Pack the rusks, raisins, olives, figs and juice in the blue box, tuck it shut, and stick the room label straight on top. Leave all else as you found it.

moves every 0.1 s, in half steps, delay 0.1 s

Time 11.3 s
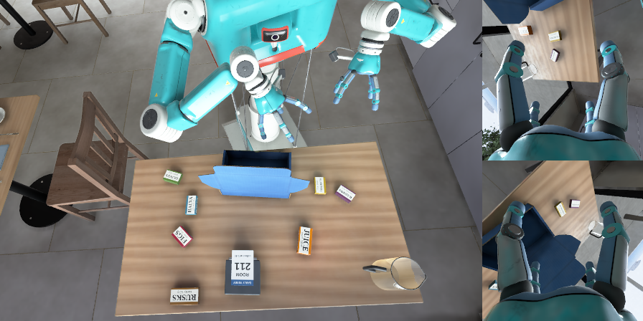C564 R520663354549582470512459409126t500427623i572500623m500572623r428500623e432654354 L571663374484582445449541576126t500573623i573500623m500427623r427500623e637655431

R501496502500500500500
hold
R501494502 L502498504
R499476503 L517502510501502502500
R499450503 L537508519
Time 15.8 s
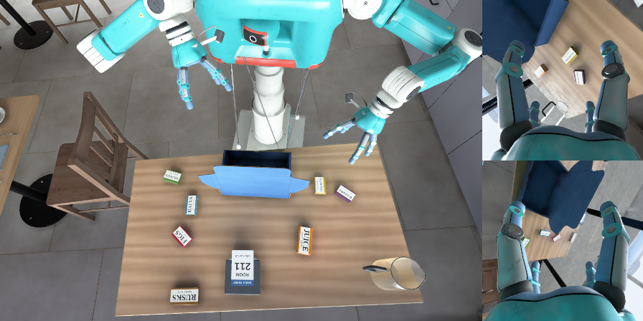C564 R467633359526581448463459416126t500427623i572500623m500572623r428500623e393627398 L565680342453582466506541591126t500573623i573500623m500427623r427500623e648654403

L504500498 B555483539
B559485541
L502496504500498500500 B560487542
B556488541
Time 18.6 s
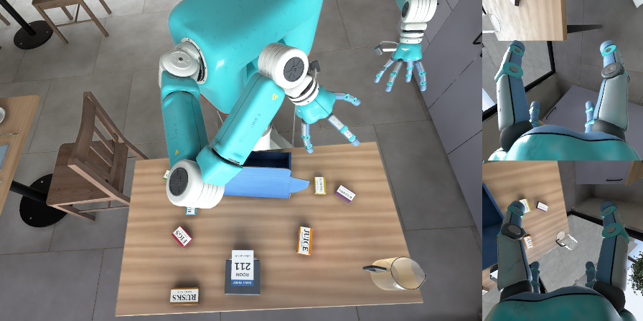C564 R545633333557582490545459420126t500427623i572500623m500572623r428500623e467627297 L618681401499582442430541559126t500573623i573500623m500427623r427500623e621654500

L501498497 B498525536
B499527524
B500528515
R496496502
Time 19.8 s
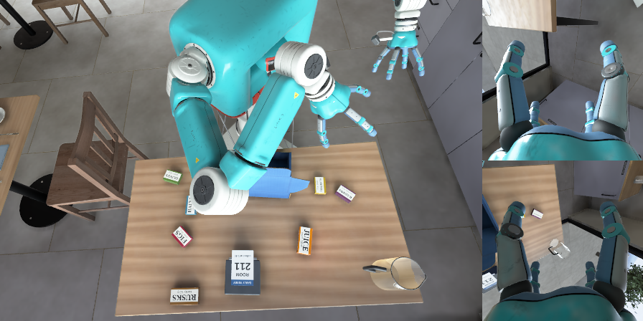C564 R550633336557582496552459425126t500429623i571500623m500571623r429500623e479628293 L620681412504582443425540552126t500573623i573500623m500427623r427500623e611654513

R413512442500498504500t500510499i489500499m500489499r511500499
R411518437500496504500t500507499i490500499m500490499r510500499
R412524434501496506500t500506500i489500500m500489500r511500500
R413528436501496506500t500505500i495500500m500495500r505500500
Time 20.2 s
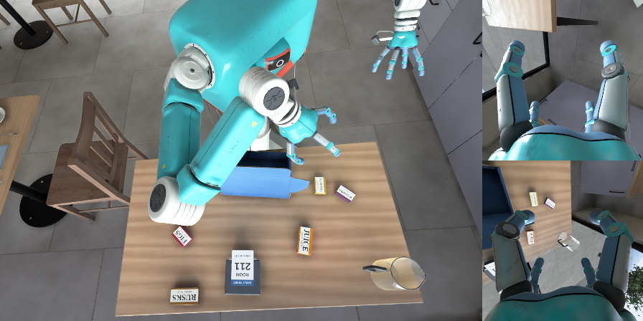C564 R531637323555584498555461426100t500442623i556500623m500556623r444500623e456632290 L619681412504582443425541552126t500573623i573500623m500427623r427500623e611654513

R414532435501496506500t500506500i495500500m500495500r505500500e377526524 L499498503
R418536434499496507500t500503500i499500500m500499500r501500500e389528532
R420540433500498509500t500503501i487500500m500487500r513500500e398532537
R422542434501498508500t500500501i498500500m500498500r502500500e417538539
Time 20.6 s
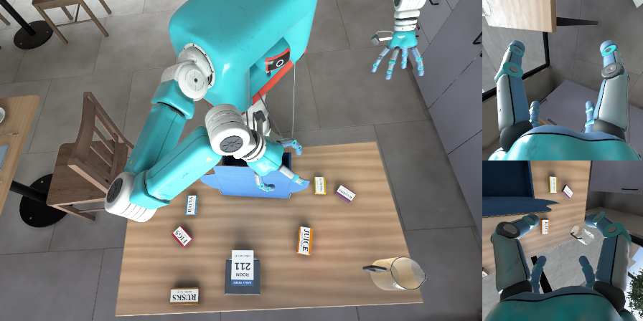C564 R513645309551586499559464428089t500448623i551500623m500551623r449500623e429637294 L619681412504582443425540552126t500573623i573500623m500427623r427500623e610654514

R422546434501498508500t500504500i494500500m500494500r506500500e428546541
R424550433500498509500t500502500i504500500m500504500r496500500e445548540
R426552432500498509500
R428554431499498507500
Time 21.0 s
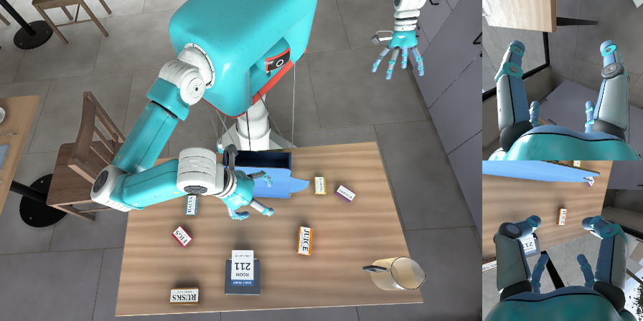C564 R496655294546589501562468429082t500451624i546500623m500546623r454500623e414647303 L619681412505582443425541552126t500573623i573500623m500427623r427500623e610654514

R431556432498498510500
R433556433498498510500e460500529
R433556433500498509500e460496529
R433558433499498507500e475504522
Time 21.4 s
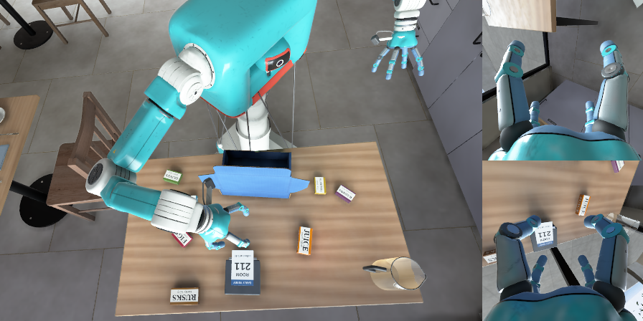C564 R481668279541591502565472430085t500451624i549500623m500549623r451500623e405652311 L619681412504582443425540552126t500573623i573500623m500427623r427500623e610654514

R435560433497500508500
R438562434497500508500 L500498500
R438562434499500507500
R438564434500500509500
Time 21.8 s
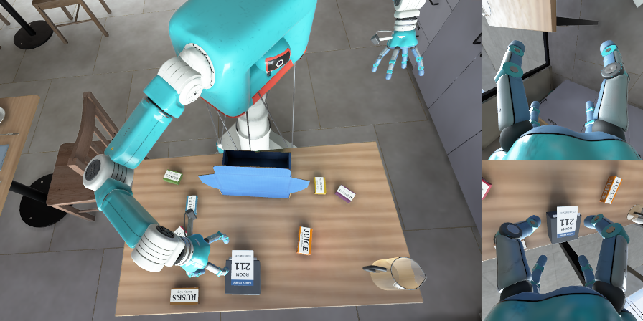C564 R467682265536593501567475430085t500451624i549500623m500549623r451500623e401654315 L619681412505582443425541552126t500573623i573500623m500427623r427500623e610654514

R438564434499500507500
R438566434499502507500 L500498500
R439566437499502507500
R448560442498500505500
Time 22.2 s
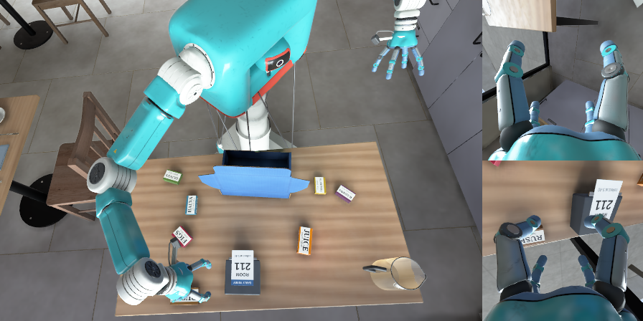C564 R453697250531595501568479430085t500451624i549500623m500549623r451500623e403656314 L619681412505582443425541552126t500573623i573500623m500427623r427500623e610654514

R457554451498500505500
R469542465
R480530480
R491516491
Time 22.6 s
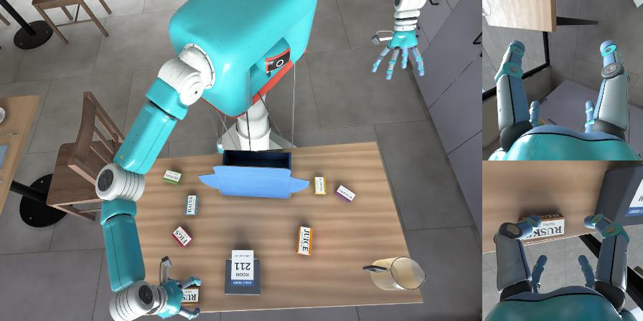C564 R444708241528596501569481430085t500451624i549500623m500549623r451500623e408658310 L619681412505582443425541552126t500573623i573500623m500427623r427500623e610654514

hold
hold
hold
R501514502
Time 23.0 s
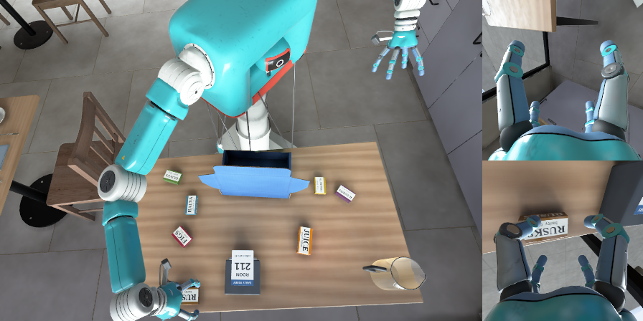C564 R444710240528596501569480430085t500451624i549500623m500549623r451500623e409658310 L619681412505582443425541552126t500573623i573500623m500427623r427500623e610654514

R503530503
R506540504
R505538502
R503536503
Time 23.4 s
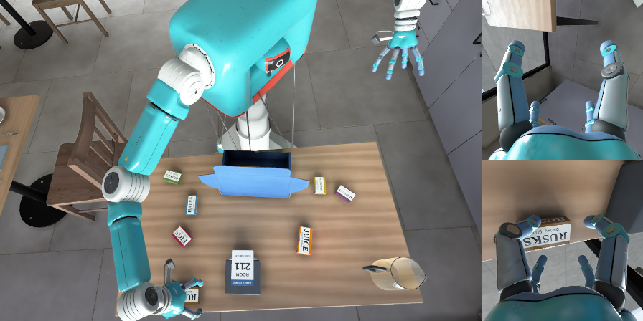C564 R445717241528596501569481430085t500451624i549500623m500549623r451500623e410661310 L619681412505582443425541552126t500573623i573500623m500427623r427500623e610654514

R503530503
R501518502
hold
hold
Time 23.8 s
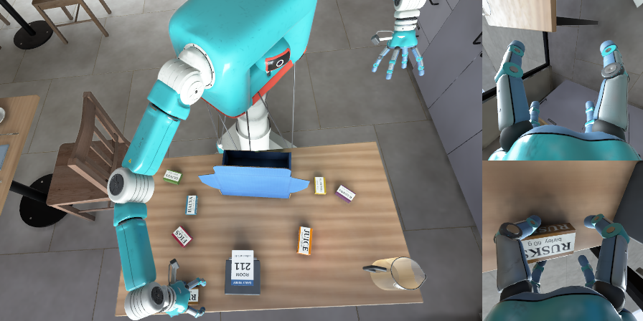C564 R445723241528596501569481430085t500451624i549500623m500549623r451500623e412664311 L619681412505582443425541552126t500573623i573500623m500427623r427500623e610654514

Rt500504500i496500500m500496500r504500500
Rt500512500i488500500m500488500r512500500
Ri488500500m500488500r512500500
Rt500511500i488500500m500488500r512500500
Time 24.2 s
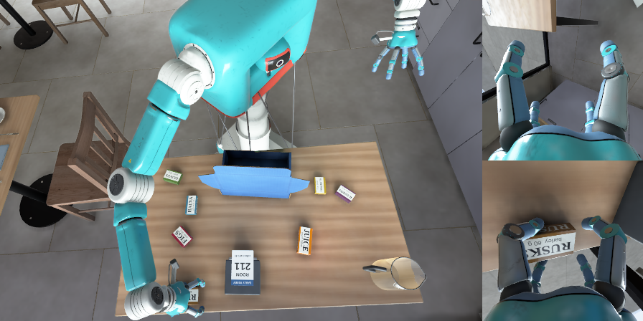C564 R445723241528596501569480430071t500458624i542500623m500542623r458500623e412664311 L619681412505582443425541552126t500573623i573500623m500427623r427500623e610654514

Rt500502499i498500499m500498499r503500499
Rt500506498i494500498m500494498r509500498
Rt500511497i488500497m500488497r516500496
Rt500512497i487500497m500487497r518500496
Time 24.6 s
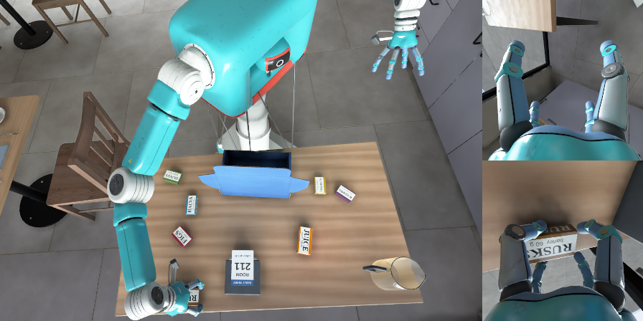C564 R445723241528596501569480430062t500460623i536500622m500536622r460500623e412664311 L619681412505582443425541552126t500573623i573500623m500427623r427500623e610654514

hold
Rm500490498r518500496
R500494500
R500480500
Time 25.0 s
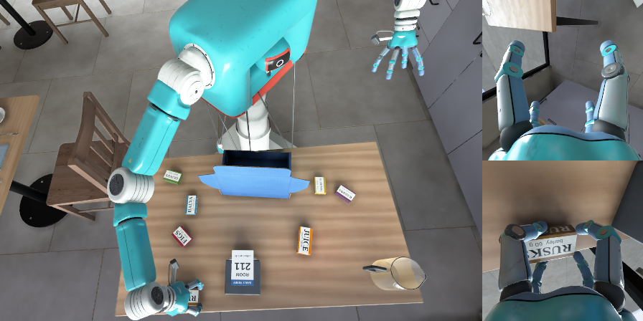C564 R445722241528596501569481430059t500461623i534500622m500534622r460500623e412664311 L619681412505582443425541552126t500573623i573500623m500427623r427500623e610654514

R501464502
R499460503
R499466503
R498478501
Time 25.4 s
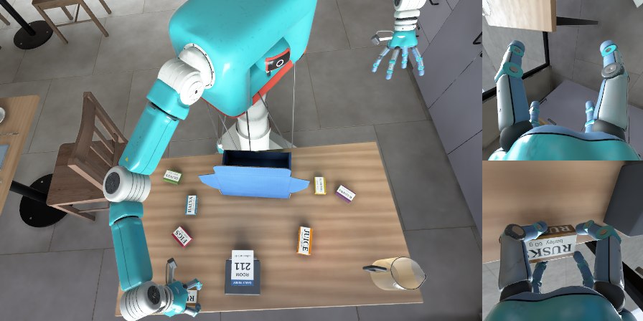C564 R445716241528596501569480430059t500461623i534500622m500534622r460500623e411662311 L619681412505582443425541552126t500573623i573500623m500427623r427500623e610654514

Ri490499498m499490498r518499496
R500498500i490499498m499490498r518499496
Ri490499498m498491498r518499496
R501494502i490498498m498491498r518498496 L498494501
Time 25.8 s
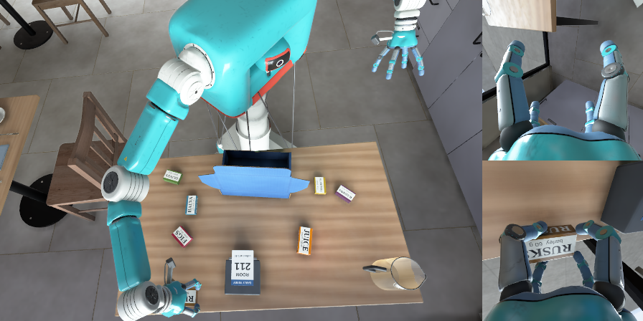C564 R445714241528596501569480430059t500461623i534500622m500534622r460500623e410661311 L619681412505582443425541552126t500573623i573500623m500427623r427500623e610654514

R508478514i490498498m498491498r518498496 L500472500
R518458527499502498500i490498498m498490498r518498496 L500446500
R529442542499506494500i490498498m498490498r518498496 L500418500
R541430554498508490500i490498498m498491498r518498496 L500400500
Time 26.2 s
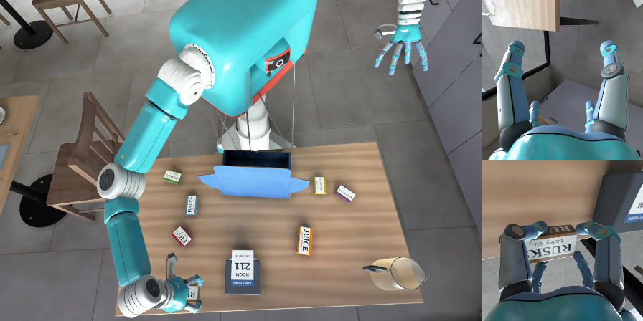C564 R448709245529596500568479430059t500461623i534500622m500534622r460500623e407660312 L619673412505582443425540552126t500573623i573500623m500427623r427500623e612651513

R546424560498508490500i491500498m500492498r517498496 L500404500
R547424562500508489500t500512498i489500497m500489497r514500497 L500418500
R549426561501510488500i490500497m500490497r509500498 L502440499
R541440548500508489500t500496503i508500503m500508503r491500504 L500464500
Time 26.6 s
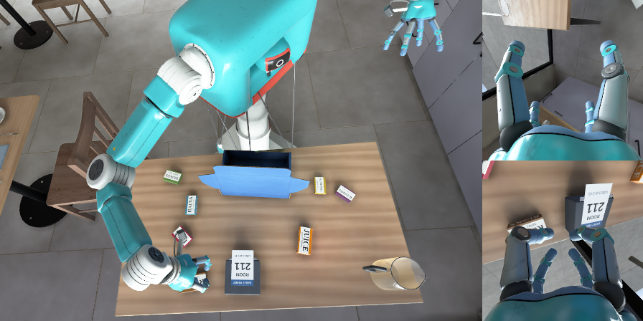C564 R459693258536593496561473426031t500476620i520500619m500521619r480500619e400658318 L619654412504582443425541552126t500573623i573500623m500427623r427500623e616642509

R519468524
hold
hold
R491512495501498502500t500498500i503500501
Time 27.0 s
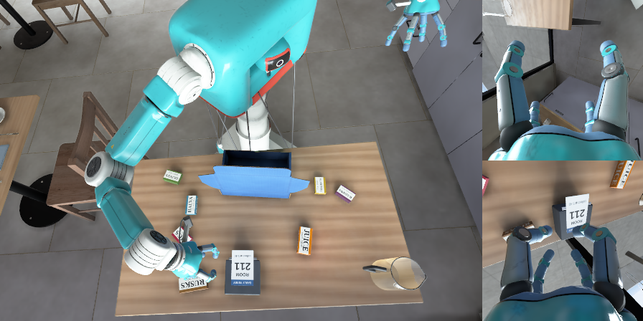C564 R463687262539592495558471424046t500470623i529500623m500530623r470500623e398658319 L619651412504582443425540552126t500573623i573500623m500427623r427500623e617639508

R483526490499494503500t500490500i510500500m500510500r491500500
R471542480501486506500t500483500i518500500m500518500r482500500
R463554471502480510500t500484500i517500500m500517500r483500500
R460556465501478513500
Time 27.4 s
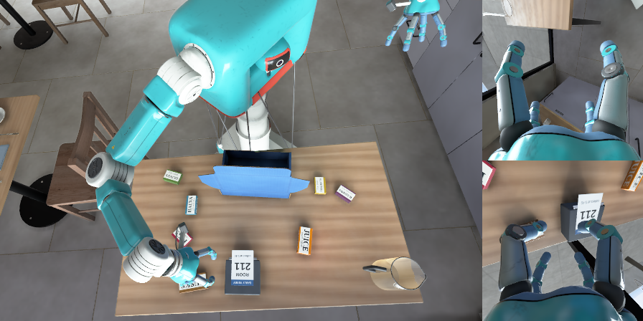C564 R458694259536593498565474428071t500457624i541500623m500541623r459500624e399659319 L619651412504582443425541552126t500573623i573500623m500427623r427500623e617640508

R463554466499480513500
R473548473500482509500
R481542482501488506500
R489532490500494504500
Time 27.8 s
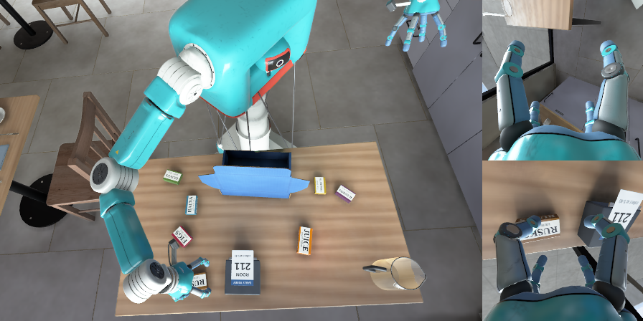C564 R451706253529596504576479438084t500451623i549500623m500549623r451500623e402659316 L619651412504582443425540552126t500573623i573500623m500427623r427500623e617640508

R493522494
R497512499
hold
hold
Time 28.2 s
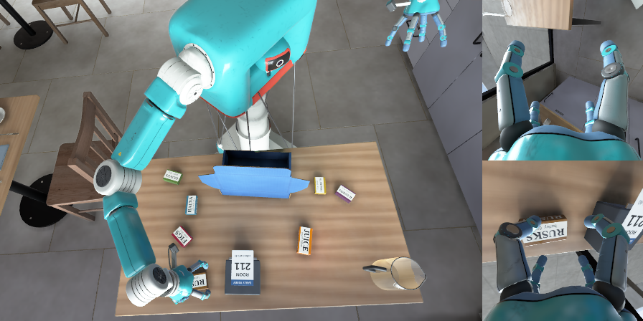C564 R450711252527596504577481440084t500451623i549500623m500549623r451500623e404660315 L619652412504582443425540552126t500573623i573500623m500427623r427500623e617640508

hold
R500512500
R502528499
R502538499500498500500
